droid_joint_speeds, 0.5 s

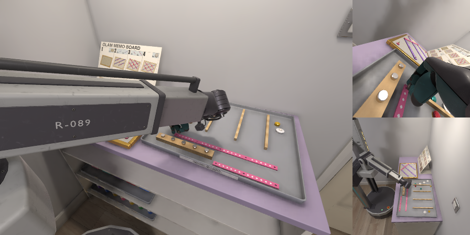R joints 24 72 127 44 -98 -122, 554 -78 20, -1 23 -97, -8 97 23, 0, tips 21 45 80, 18 50 119, 6 36 87, -9 32 78, -20 32 71. Torso joints 674. Base. Camera 124 -349 458, 69 42 -58, 51 -86 -1

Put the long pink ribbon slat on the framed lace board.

[-0.01, 0.10, -0.017, 0.01, -0.07, 0.07, 1.00, 0.000, 0.000, 0.000, 0.000, 0.000, 0.000, 0.000, 0.000, 0.000, 0.000, 0.000, 0.000, 0.000, 0.000, 0.000, 0.000, 0.000, 0.000, 0.000]
